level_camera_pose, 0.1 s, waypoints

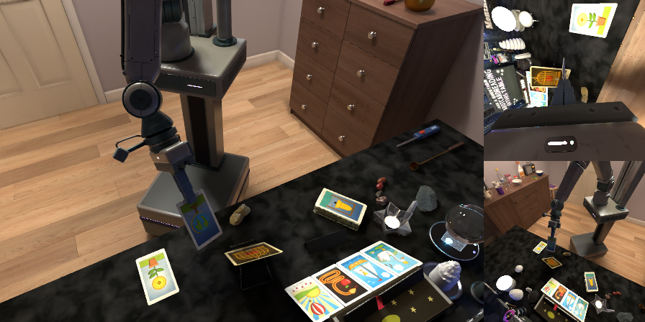R -110 528 432, 37 82 -44, -54 58 62, 0. Camera 692, 0 70 72, 100 0 0
R472632358537582456446558562000

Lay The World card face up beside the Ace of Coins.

R460634353538578450452563561000
